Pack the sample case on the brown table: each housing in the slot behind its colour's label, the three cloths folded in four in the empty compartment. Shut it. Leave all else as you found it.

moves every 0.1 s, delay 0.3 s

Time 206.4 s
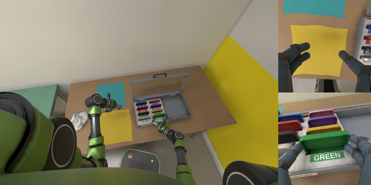C558 R536725330489544589599500512091t500445646i512557646m488550647e548650214 L445694334497598517599500515060t500539646i512461647m488462647e445651237

hold
Rt500507501i500489501m500499500
Rt500502500i500497500
Rt500499500i500501500m500501500
Rt500498500i500502500m500503500
Rt500497500i500503500m500504500
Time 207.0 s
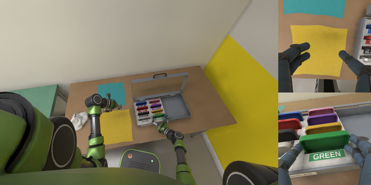C558 R536726330489544589599500512091t500445646i512557646m488550647e548650215 L445694334497598517599500515060t500539646i512461647m488462647e445651237

Rt500496500i500504500m500506500
Rt500494500i500505500m500511500
Ri500502500m500509500
hold
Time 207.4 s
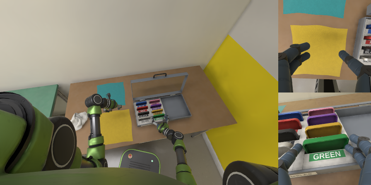C558 R536726330489544589599500512096t500443646i512559646m488552647e548650215 L445694334497598517599500515060t500539646i512461647m488462647e445651237

hold
hold
hold
R500492498
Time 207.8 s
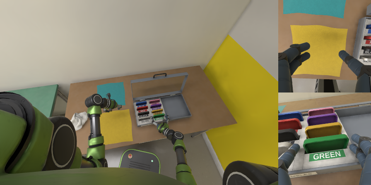C558 R536726330489544589599500512108t500437646i512563646m488562647e548650214 L445694334497598517599500515060t500539646i512461647m488462647e445651237

R500483497
R500470496499500499500
R499461496497500498500
R497457498492500497500
R495458500487501496500
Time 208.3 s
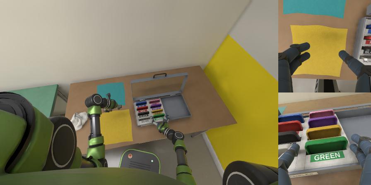C558 R536723330489544589599500512108t500437646i512563646m488562647e547650213 L445694334497598517599500515060t500539646i512461647m488462647e445651237

R497467497482501498500
R500477491480502500500i500499500
R503487485479503502500
R504492482479503502500t500504500i500496500m500497500
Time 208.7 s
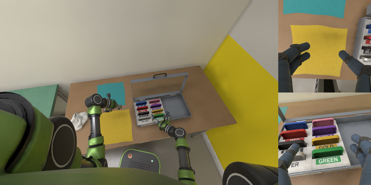C558 R535709330491554584599497512108t500437646i512563646m488562647e547648205 L445694334497598517599500515060t500539646i512461647m488462647e445651238

R505493479479503501500t500503501i500497501m500499500
R506492478479503500500t500507501i500494501m500496501
R507492477479504500500t500504500i500495500m500496500
R507492477479505500500
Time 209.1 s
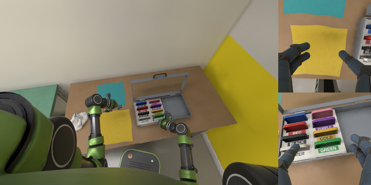C558 R536704324493573568600501509105t500439646i512560646m488561647e547648204 L445694334497598517599500515060t500539646i512461647m488462647e445651237

R507493477479505499500t500502499i500496499m500497499
R507493477479505499500t500503500i500495500m500494500
R507493476479505498500t500504500i500495500m500496500
R507493475480505498500t500504500i500494500m500492500
